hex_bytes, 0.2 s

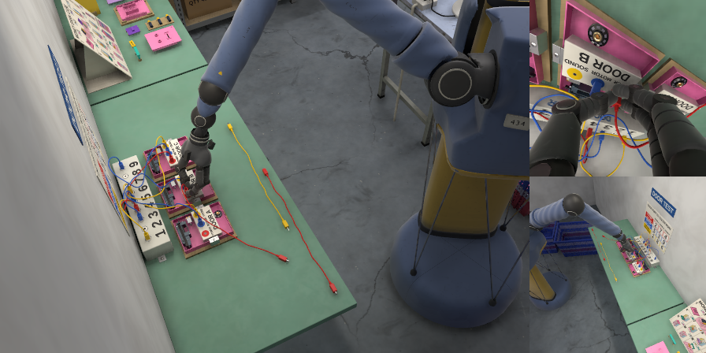R -356 1311 1023, -31 89 -33, 77 3 -64, 0, tips 0 -11 172, 15 1 169, -15 14 178. Base. Camera 1375, -6 78 63, 100 8 0

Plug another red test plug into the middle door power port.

80A80182B7FD830800FFF800800800800800800800800800800800800
